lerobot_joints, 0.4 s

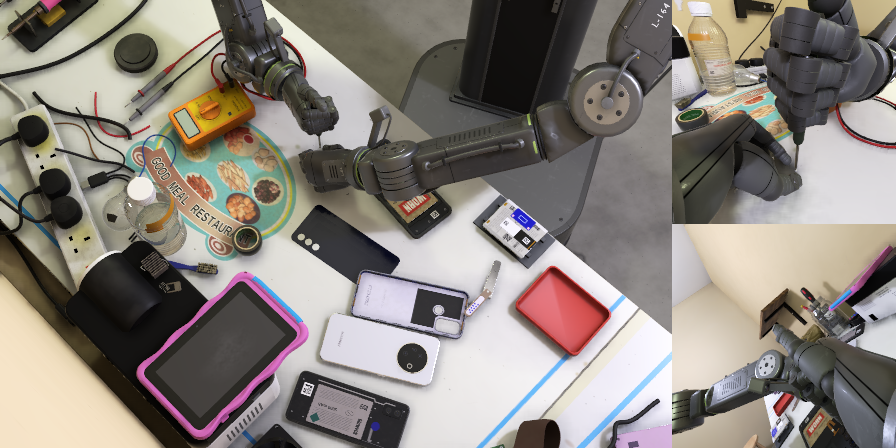R joints 30 68 -81 97 29 56 107, 383 -186 133, -18 98 10, 98 16 15, 0, tips 59 78 67, 20 36 49, 5 35 43, -10 34 39, -24 31 41. L joints 53 -6 -88 53 104 -36 -9, 408 -237 12, -54 -35 -77, -55 84 0, 6, tips 13 -26 105, 13 -53 105, 6 -37 62, -8 -34 55, -18 -33 50. Torso joints 717. Base. Camera 1045 67 1380, -36 -16 -92, -34 94 -3
{"right_j1.pos": 30.3, "right_j2.pos": 67.9, "right_j3.pos": -81.1, "right_j4.pos": 96.7, "right_j5.pos": 29.2, "right_j6.pos": 56.1, "right_j7.pos": 107.1, "right_grip.pos": 0, "right_thumb_x.pos": 58.6, "right_thumb_y.pos": 77.7, "right_thumb_z.pos": 67.2, "right_index_x.pos": 19.6, "right_index_y.pos": 36.0, "right_index_z.pos": 49.0, "right_middle_x.pos": 4.6, "right_middle_y.pos": 34.7, "right_middle_z.pos": 43.0, "right_ring_x.pos": -10.4, "right_ring_y.pos": 34.1, "right_ring_z.pos": 38.6, "right_little_x.pos": -23.7, "right_little_y.pos": 30.9, "right_little_z.pos": 40.6, "left_j1.pos": 53.2, "left_j2.pos": -6.0, "left_j3.pos": -87.9, "left_j4.pos": 53.5, "left_j5.pos": 103.7, "left_j6.pos": -36.3, "left_j7.pos": -9.1, "left_grip.pos": 8, "left_thumb_x.pos": 13.5, "left_thumb_y.pos": -26.0, "left_thumb_z.pos": 104.6, "left_index_x.pos": 12.9, "left_index_y.pos": -52.5, "left_index_z.pos": 105.4, "left_middle_x.pos": 5.6, "left_middle_y.pos": -37.1, "left_middle_z.pos": 62.0, "left_ring_x.pos": -8.0, "left_ring_y.pos": -33.8, "left_ring_z.pos": 55.4, "left_little_x.pos": -17.8, "left_little_y.pos": -32.9, "left_little_z.pos": 50.1, "t1.pos": 717.1, "forward.pos": 0.0, "left.pos": 0.0, "turn_left.pos": 0.0}

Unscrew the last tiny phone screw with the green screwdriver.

{"right_j1.pos": 30.3, "right_j2.pos": 66.9, "right_j3.pos": -81.2, "right_j4.pos": 95.5, "right_j5.pos": 29.0, "right_j6.pos": 56.2, "right_j7.pos": 107.2, "right_grip.pos": 0, "right_thumb_x.pos": 54.1, "right_thumb_y.pos": 80.6, "right_thumb_z.pos": 67.1, "right_index_x.pos": 19.7, "right_index_y.pos": 38.3, "right_index_z.pos": 46.4, "right_middle_x.pos": 4.4, "right_middle_y.pos": 37.7, "right_middle_z.pos": 43.7, "right_ring_x.pos": -11.0, "right_ring_y.pos": 36.1, "right_ring_z.pos": 37.9, "right_little_x.pos": -23.9, "right_little_y.pos": 31.9, "right_little_z.pos": 39.5, "left_j1.pos": 53.1, "left_j2.pos": -6.1, "left_j3.pos": -88.0, "left_j4.pos": 53.5, "left_j5.pos": 103.5, "left_j6.pos": -36.1, "left_j7.pos": -9.0, "left_grip.pos": 8, "left_thumb_x.pos": 12.6, "left_thumb_y.pos": -26.0, "left_thumb_z.pos": 104.5, "left_index_x.pos": 12.7, "left_index_y.pos": -52.5, "left_index_z.pos": 105.4, "left_middle_x.pos": 5.6, "left_middle_y.pos": -37.1, "left_middle_z.pos": 61.6, "left_ring_x.pos": -8.0, "left_ring_y.pos": -33.8, "left_ring_z.pos": 55.4, "left_little_x.pos": -17.6, "left_little_y.pos": -32.9, "left_little_z.pos": 49.7, "t1.pos": 716.8, "forward.pos": 0.0, "left.pos": -0.2, "turn_left.pos": 0.0}
